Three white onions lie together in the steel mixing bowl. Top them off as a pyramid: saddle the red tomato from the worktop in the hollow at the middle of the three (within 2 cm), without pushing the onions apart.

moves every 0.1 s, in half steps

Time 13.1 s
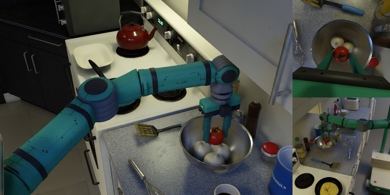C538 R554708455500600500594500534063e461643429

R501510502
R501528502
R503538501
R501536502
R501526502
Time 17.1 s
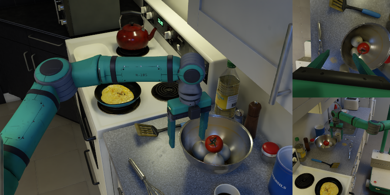C538 R527697440500600500594500534098e430633440

hold
hold
hold
R499500503
hold
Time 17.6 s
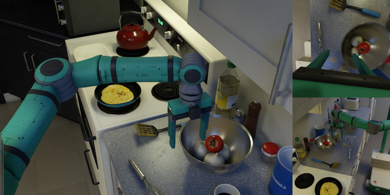C538 R528697440500600500594500534098e431633440

hold
hold
hold
hold
hold
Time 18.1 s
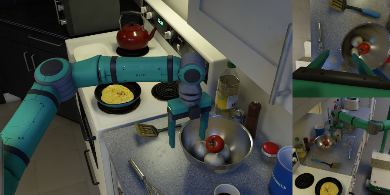C538 R527697440500600500594500534098e431633440

hold
hold
hold
hold
hold
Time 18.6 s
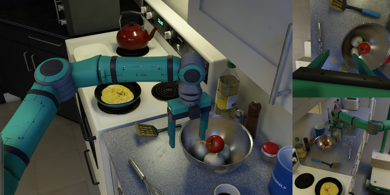C538 R527697440500600500594500534098e430633440

hold
hold
hold
hold
hold
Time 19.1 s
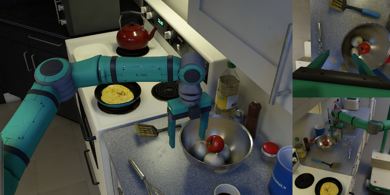C538 R527697440500600500594500534098e431633440

hold
hold
hold
hold
hold
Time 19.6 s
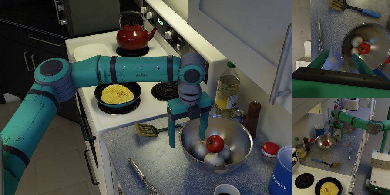C538 R527697440500600500594500534098e430633440

hold
hold
